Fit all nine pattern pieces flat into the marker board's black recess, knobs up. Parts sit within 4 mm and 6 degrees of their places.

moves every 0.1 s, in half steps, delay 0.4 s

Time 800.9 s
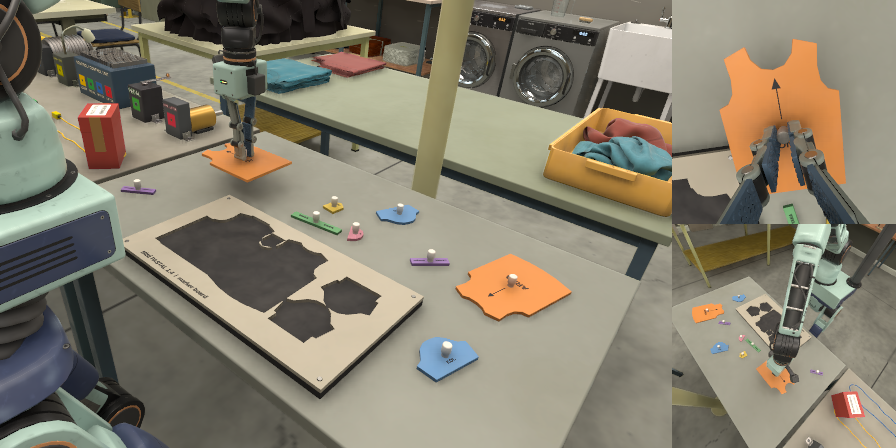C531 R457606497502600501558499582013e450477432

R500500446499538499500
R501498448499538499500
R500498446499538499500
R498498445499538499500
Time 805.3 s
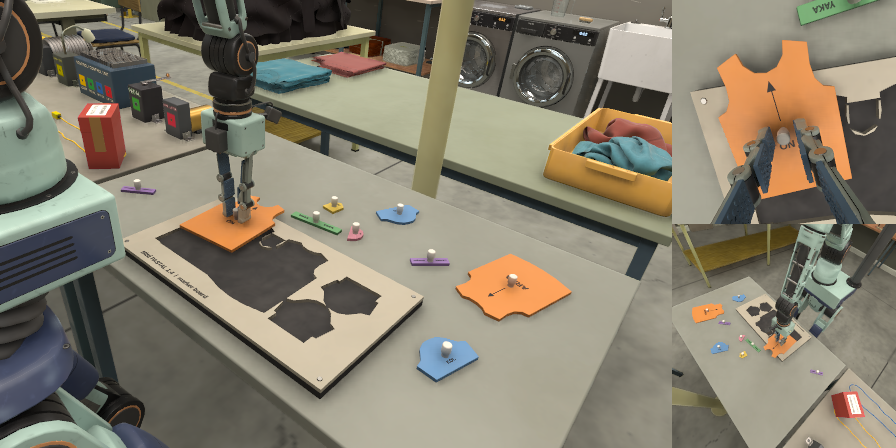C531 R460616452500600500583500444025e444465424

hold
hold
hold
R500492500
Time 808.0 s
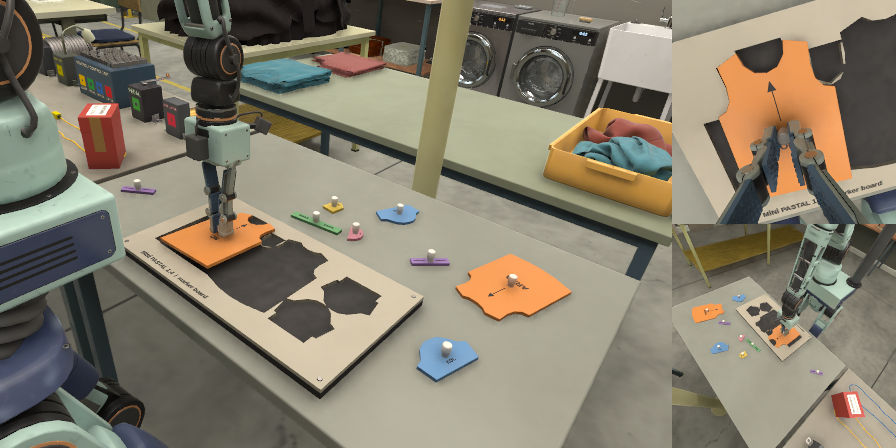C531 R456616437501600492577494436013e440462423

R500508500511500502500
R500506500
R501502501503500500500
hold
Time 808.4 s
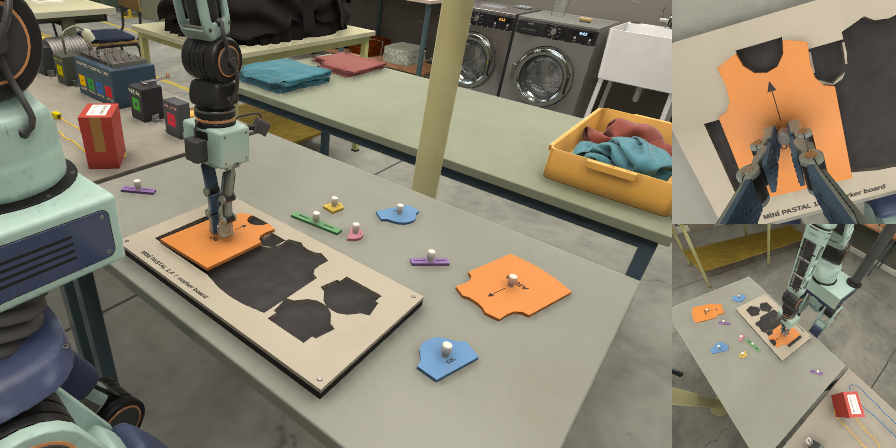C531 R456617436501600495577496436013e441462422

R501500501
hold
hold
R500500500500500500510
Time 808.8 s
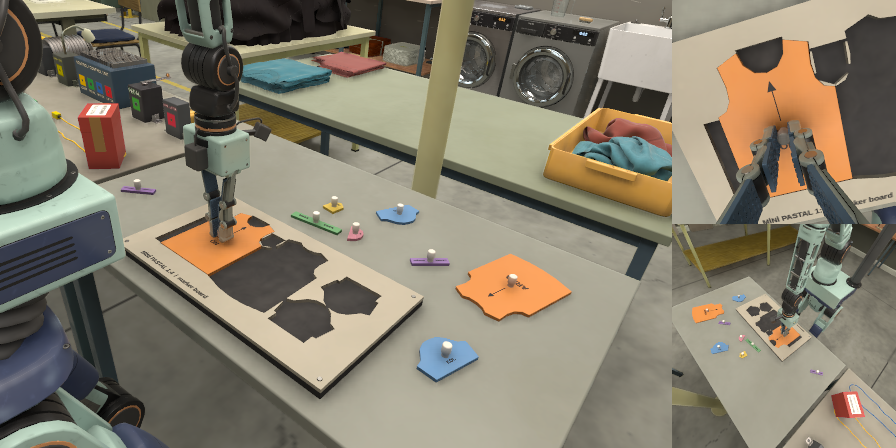C531 R456618436500600500577500436013e446462420

hold
hold
hold
hold
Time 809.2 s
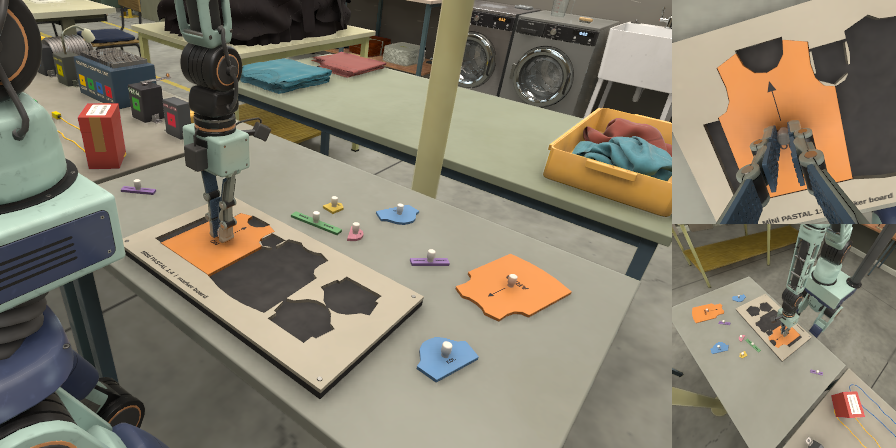C531 R456618436500600500577500436013e446462420

R500500500
hold
hold
R500490500
R503478500500500500527
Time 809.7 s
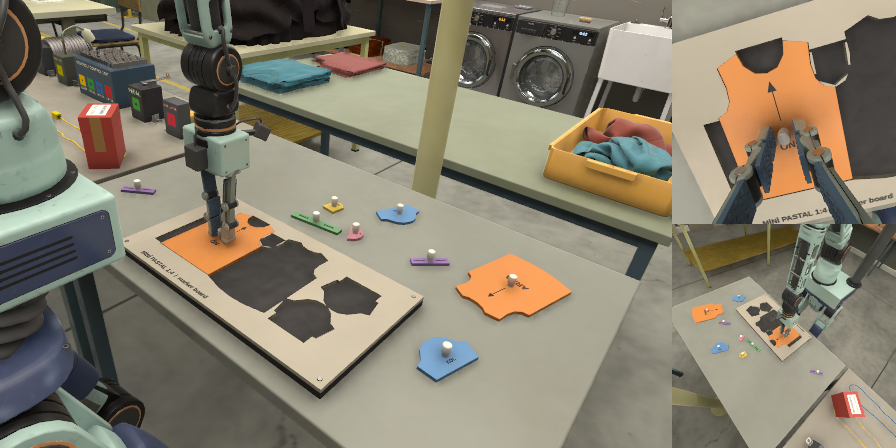C531 R456618436500600500577500436023e446462420

R515458498500496500500
R534446495500488500500
R560450490500480500500
R584464487499472501500
R601480486499466501500
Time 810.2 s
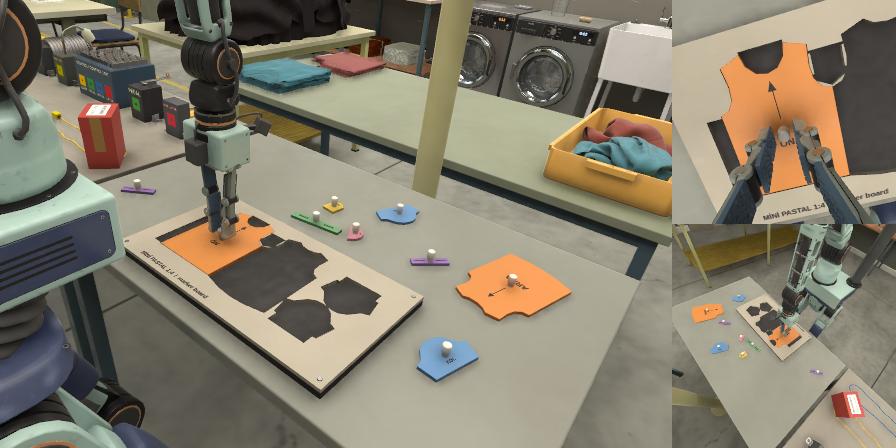C531 R457615436500600500577500436025e445461419

R608494487500464500500
R611500484500462500500
R608502484499462499500
R611500484499462499500
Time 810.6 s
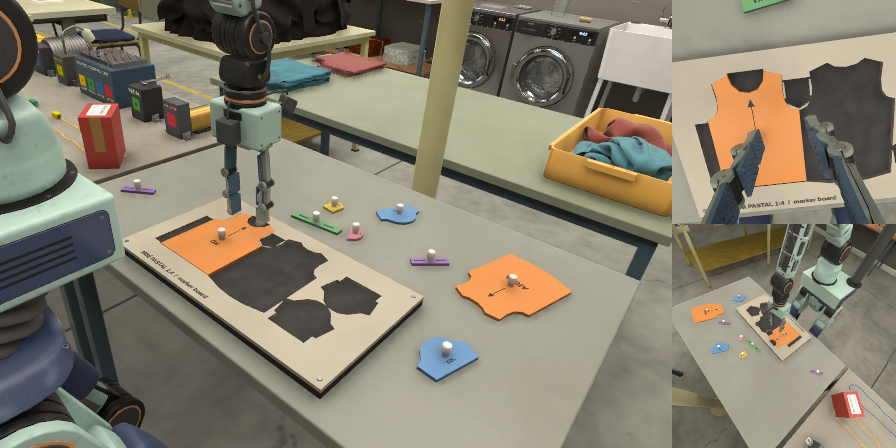C531 R471605434500600500587500450050e448455408

R610500485499462499500
R611500484499462499500
R610500485499464499500
R610500485499464499500
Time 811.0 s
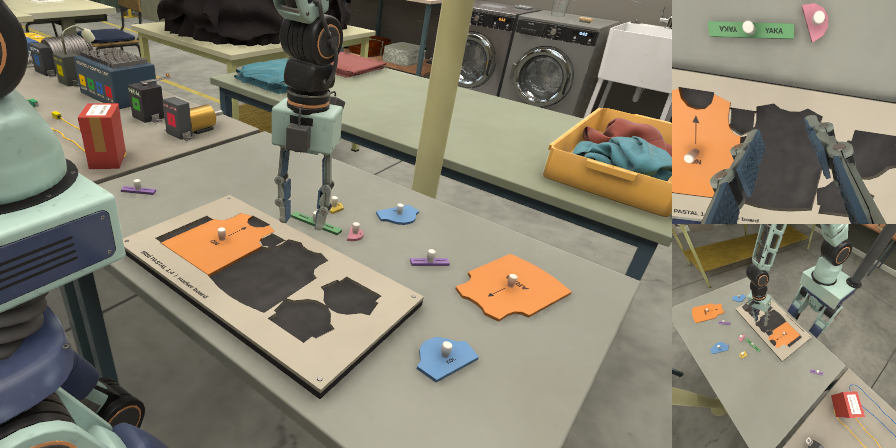C531 R495605430500600499597500477050e462459400

R608502484500464500500
R611502484501462499500
R610500485500462497500
R610500485500462497500
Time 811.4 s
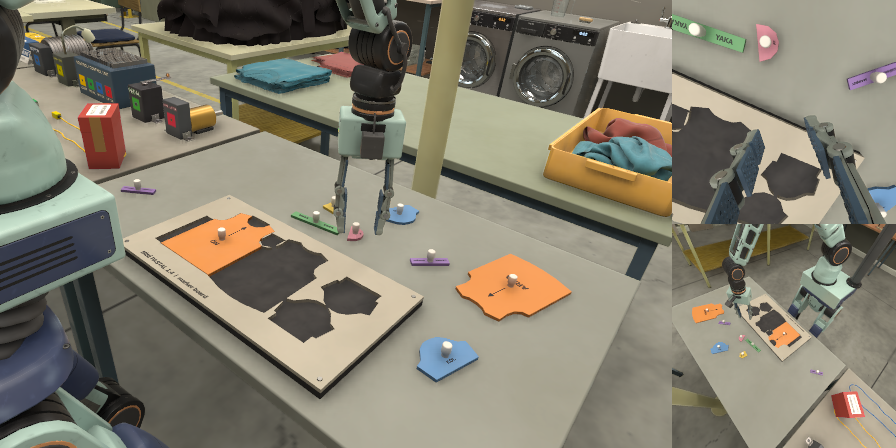C531 R519605427500600497600500504050e475466394

R610500485500464497500
R611500484500464497500
R610502485500462497500
R606512487500464497500
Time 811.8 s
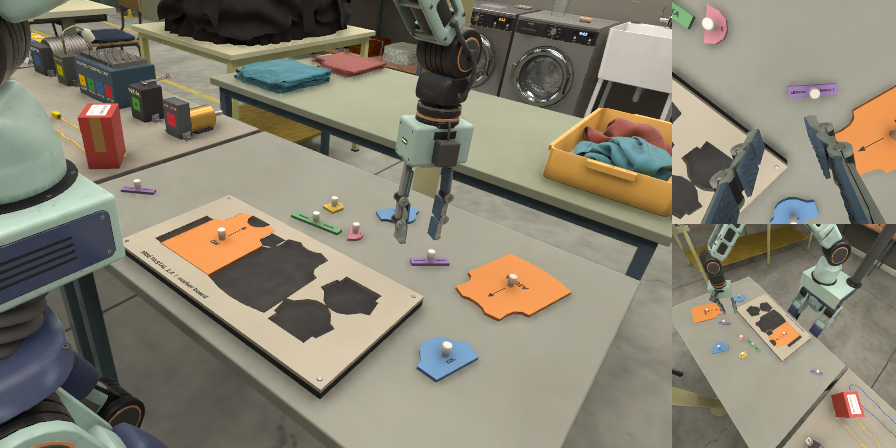C531 R543605424501600497595500532050e486476388

R600524487500468497500
R582536490500474497500
R556542494500480497500
R530534500
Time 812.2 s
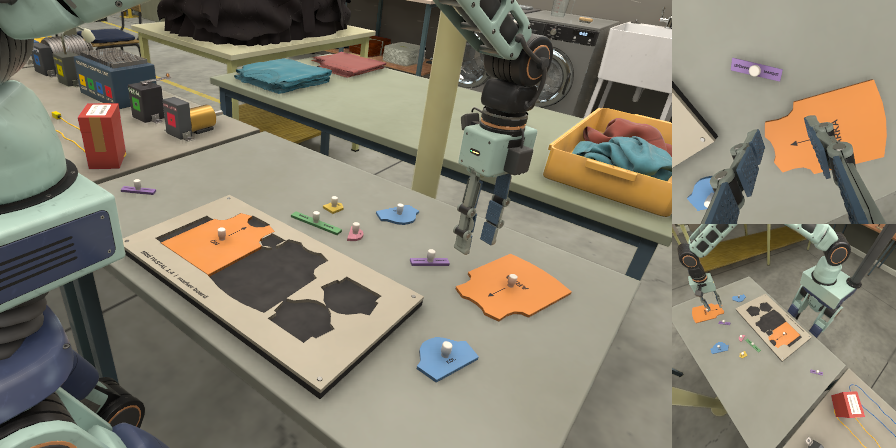C531 R567605420502600497582500557050e496492385

R513520501
R504508501500498497500
R501502501
R501500501500500497500
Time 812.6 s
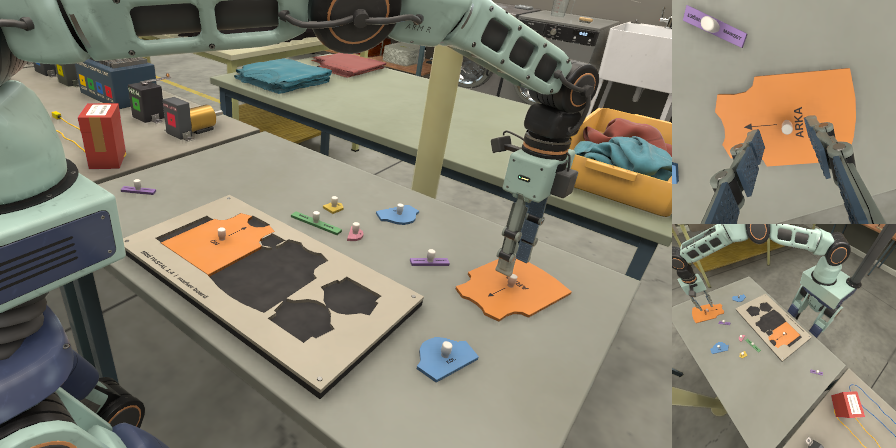C531 R581613418502600497571501571050e502515387

hold
hold
R499518499500500500476
R498532496
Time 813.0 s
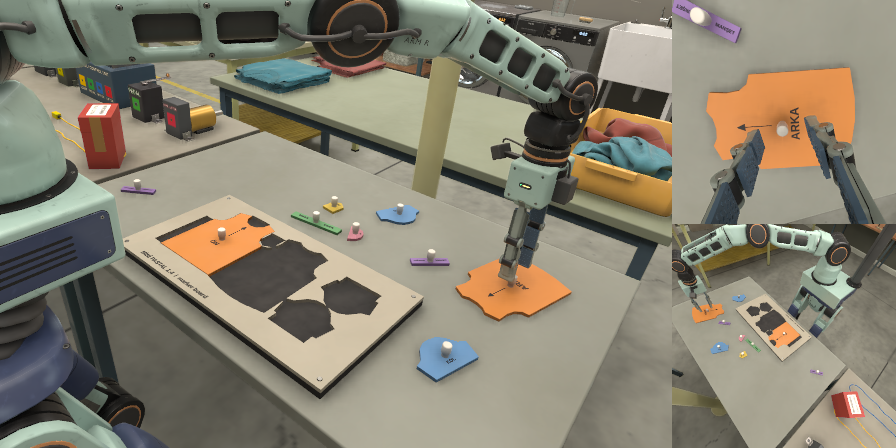C531 R582615418504600497570500571050e502519388

R498532496
R500520497
R500510500
hold
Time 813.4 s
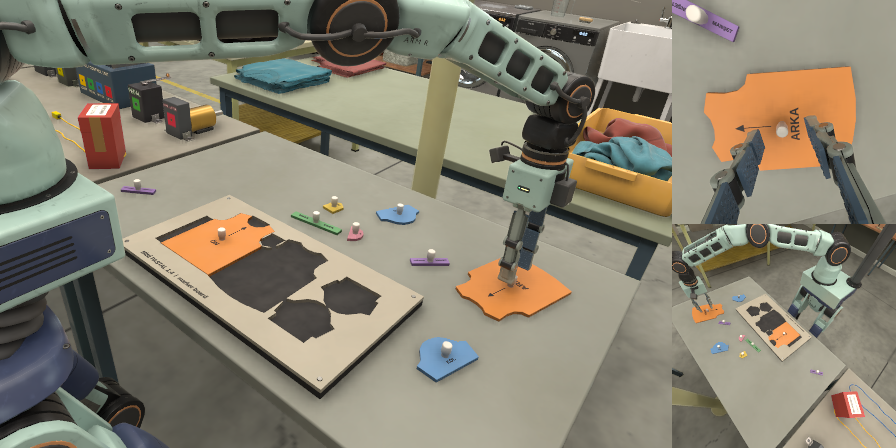C531 R582617417504600497570499571048e502519387

hold
R500500500500500500474
hold
hold
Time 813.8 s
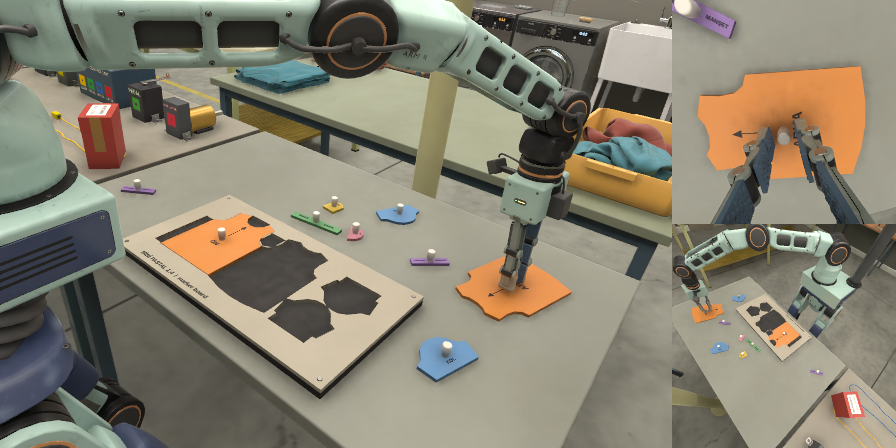C531 R582621417504600497570499571026e503522388

hold
hold
hold
hold
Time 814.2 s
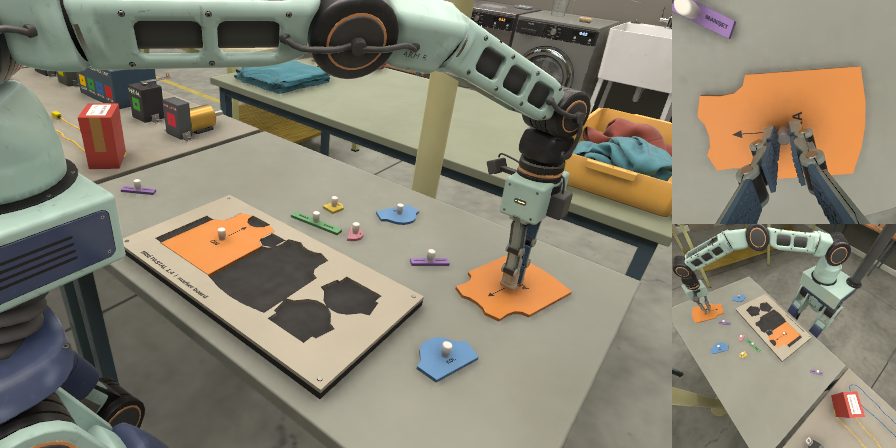C531 R582621417504600497570499571014e503522388

hold
R500488500
R497476500500502500500
R493454499500506500500
R484438499500512500500
R474440499500522500500
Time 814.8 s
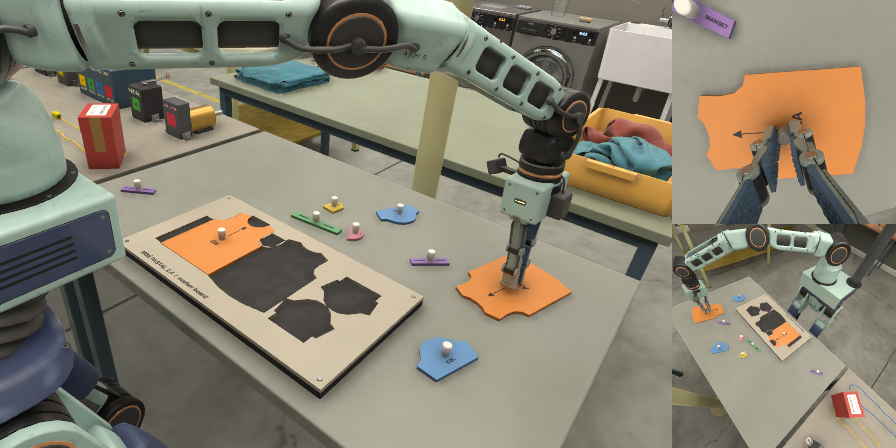C531 R582621417504600497570499571013e503522388

R463454499500530500500
R456476498500536500500
R453488498500538500500
R452498500499538501500
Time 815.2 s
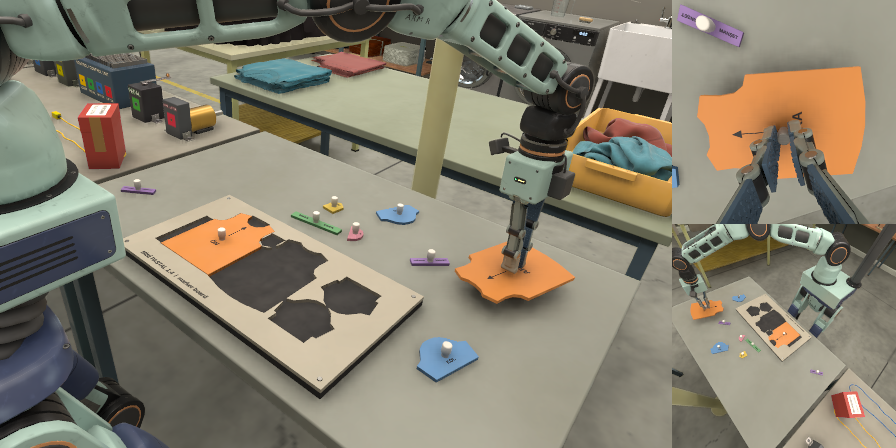C531 R580611417505600497575499566013e502513386

R452498500499538501500
R453498498500538500500
R453498498500538500500
R452498500499538501500
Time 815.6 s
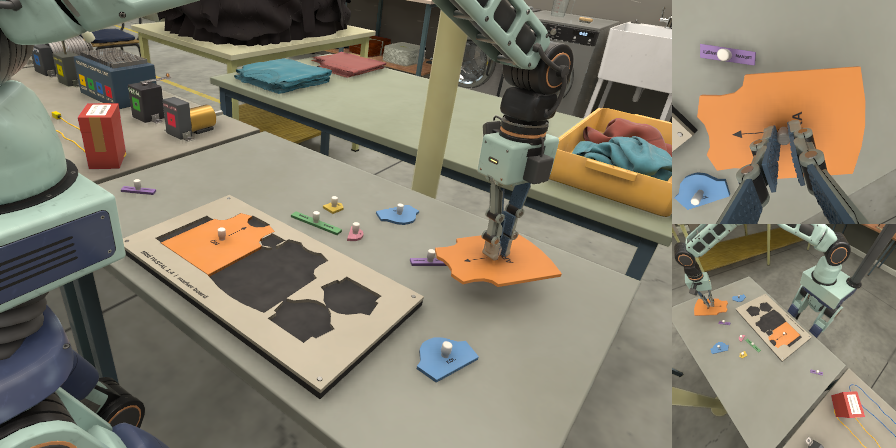C531 R570606417504600496590498544013e498498385

R452500500499538501500
R453498498499538499500
R453498498499538499500
R452498500499538501500
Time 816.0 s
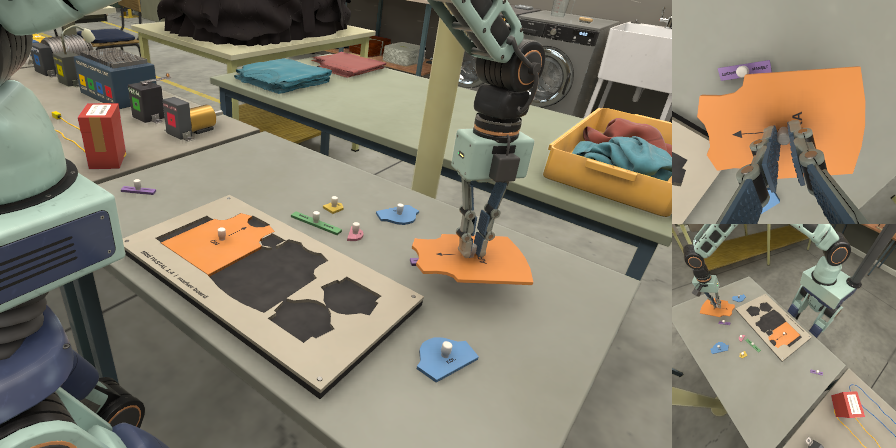C531 R560606417503600495599498517013e494489386

R452500500499538501500
R453498498499540501500
R453498498499540501500
R452498497499538501500
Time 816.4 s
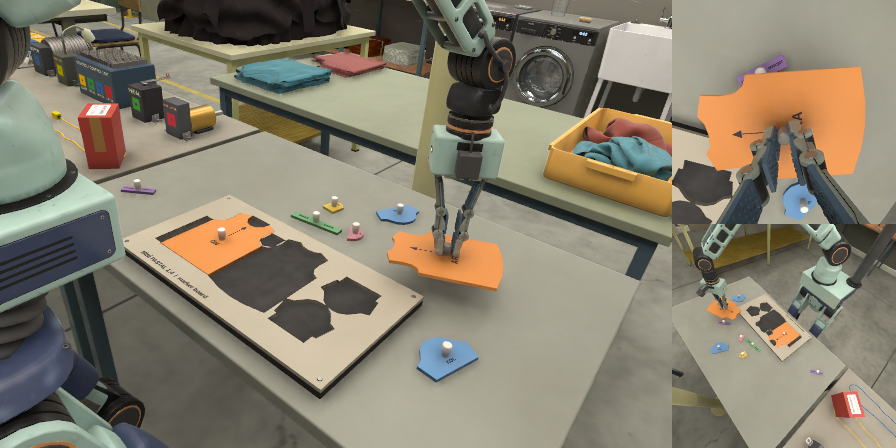C531 R550606416502600494599498488013e489482389

R452498500499536501500
R452498500499538501500
R453498498497538500500
R453500498497538500500
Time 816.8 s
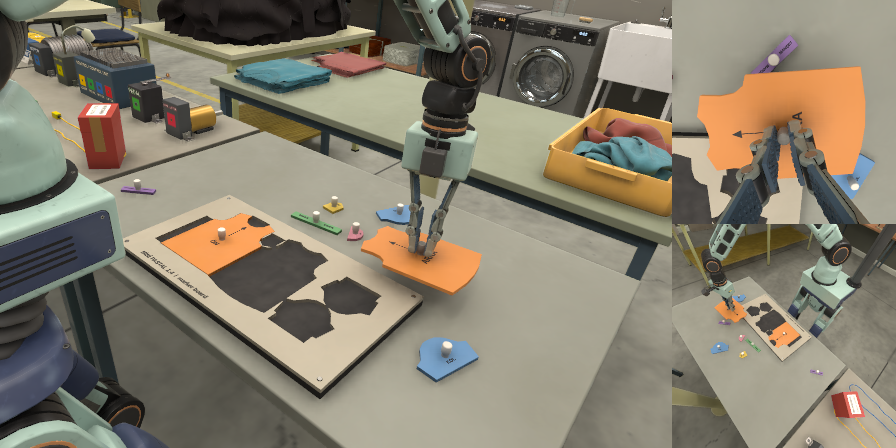C531 R540606416499600493591498459013e485476392

R453498498499538501500
R452498500499538501500
R453498498499538501500
R452500500499538501500
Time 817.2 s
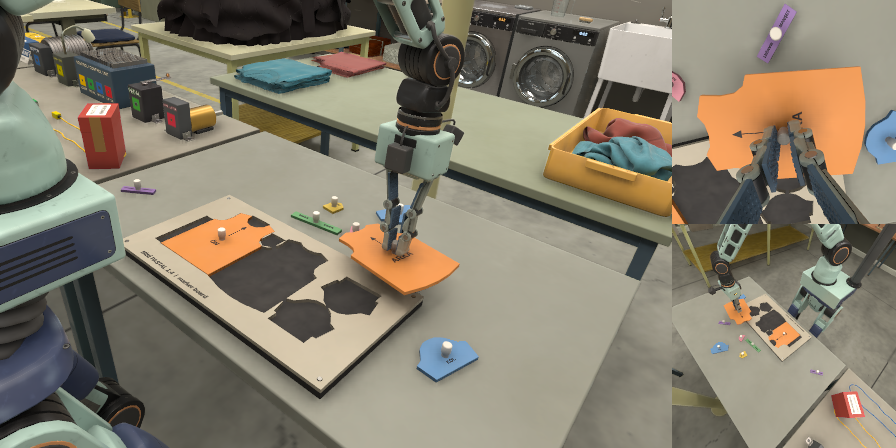C531 R529606416497600493576498435013e480472395

R453500498499538501500
R453498501500538500500
R452498500499538501500
R453498498499538501500
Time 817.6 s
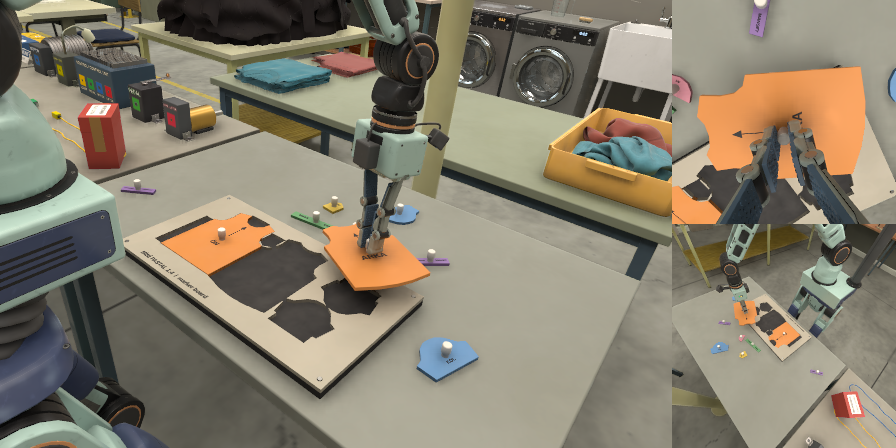C531 R519606416494600493554498416013e475468398

R453500498499538501500
R453498498499538501500
R452498500499538501500
R452500500499538501500
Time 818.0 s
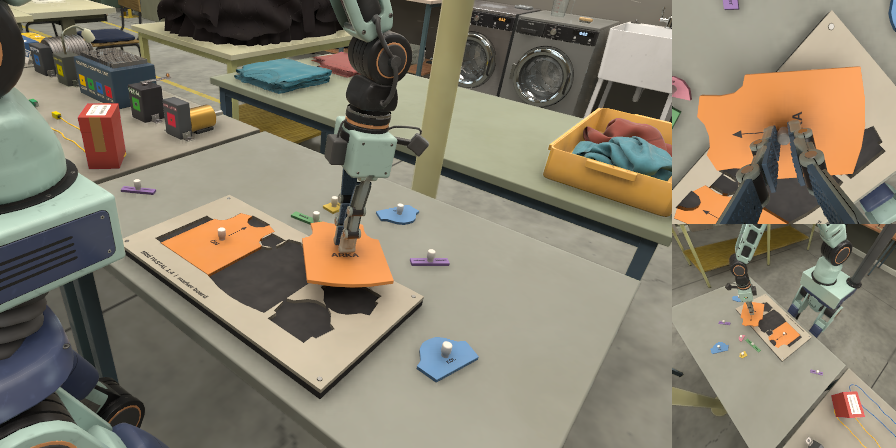C531 R509606416492600495527498404013e470464400

R455502500499538501500
R453506498500538503500
R452510500500538503500
R455514500499536501500
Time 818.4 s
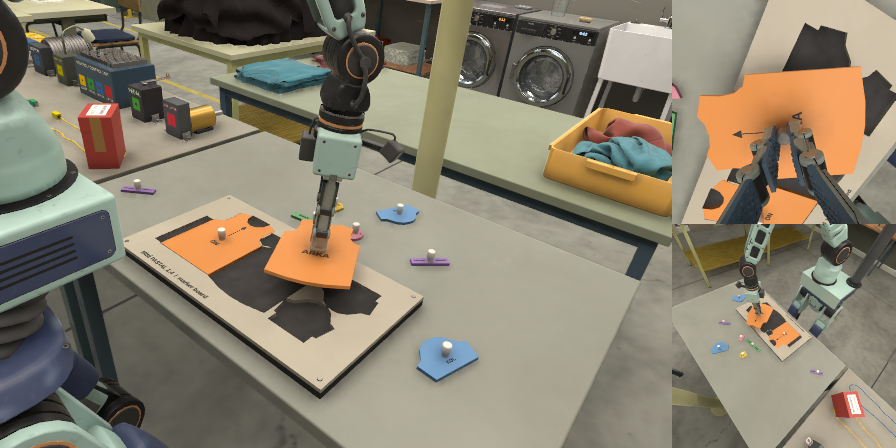C531 R498606416490599497498497400013e465461401

R457516500499534501500
R466516499499528501500
R476514500501518501500
R487510499501510501500
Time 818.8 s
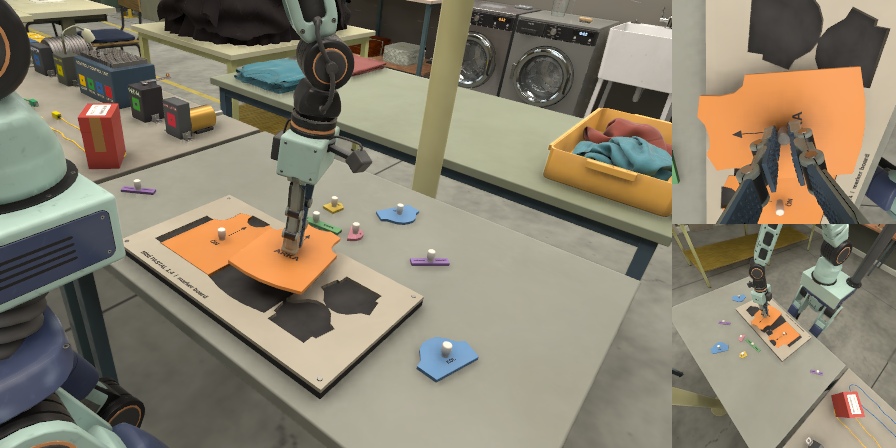C531 R488608415489599500470497405013e462459402

R496504499
hold
hold
R500500500
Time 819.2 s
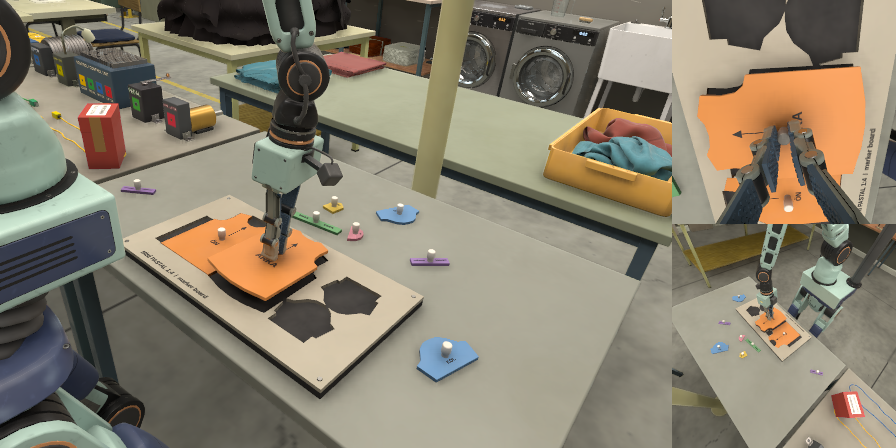C531 R482612415488599502453497412013e462460403

hold
R500500500
R500508497499500499500
R501516496
R500516497
R500510500
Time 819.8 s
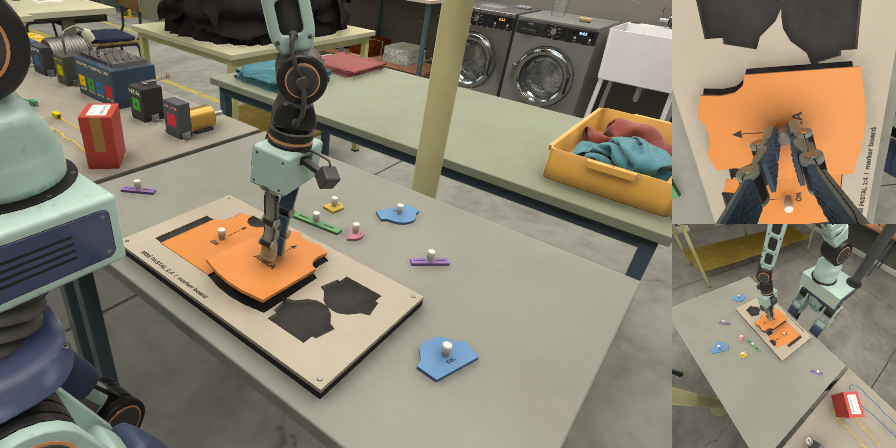C531 R482612415488599503453497412013e463460403

R503504500
R506502500
hold
hold
